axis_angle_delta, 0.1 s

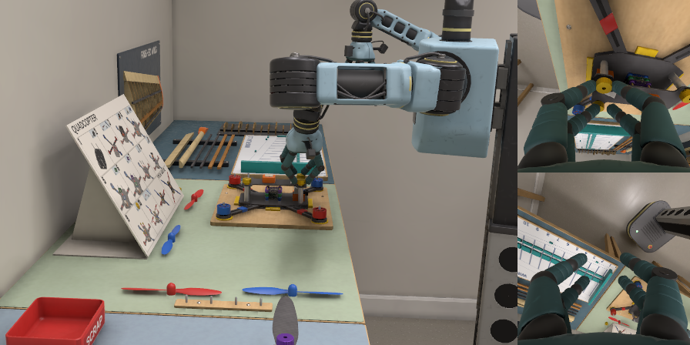R 326 -423 254, 0 0 -100, -70 71 0, 42, tips 19 -29 131, 19 29 131, -19 29 131, -19 -29 131. L 387 2 89, 14 -32 -94, 91 42 0, 17, tips 18 17 131, 19 -17 131, -19 -13 130, -19 12 130. Base. Camera 9 1534 509, 29 -92 -26, -95 -31 2

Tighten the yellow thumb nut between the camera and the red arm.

right position: 0.0 0.0 0.0; thumb: 0.0 -0.1 0.1; index: 0.0 0.0 0.0; middle: 0.0 0.0 0.0; ring: 0.0 0.0 0.0
left position: -0.9 -0.2 0.1; rotation: -0.02 0.00 -1.00 37.1; gripper: 0.1; thumb: 0.0 -1.2 -0.5; index: 0.0 2.0 -0.9; middle: 0.0 1.4 -0.7; ring: 0.0 -1.4 -0.7
base: 0.0 0.0 0.0
